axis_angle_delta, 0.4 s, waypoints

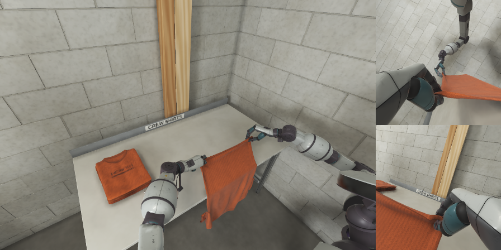R 763 -306 181, 37 39 -84, 88 13 45, 0, tips 21 49 153, 29 67 155, 6 64 153. L 762 118 181, 33 -64 -69, 27 76 -58, 0, tips 24 -50 152, 29 -70 155, 6 -64 153. Base. Camera 237 571 1004, 66 -44 -61, -54 -84 2

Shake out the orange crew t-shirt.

right position: 5.0 0.1 -2.9; rotation: -0.53 0.67 -0.51 5.0; thumb: 0.3 2.4 -1.0; index: 0.0 -1.7 -0.7; middle: 0.0 -0.6 -0.3
left position: 4.9 0.1 -2.9; rotation: 0.70 0.11 0.71 0.7; thumb: 0.0 -2.0 -0.8; index: 0.0 1.9 -0.8; middle: 0.0 0.4 -0.2
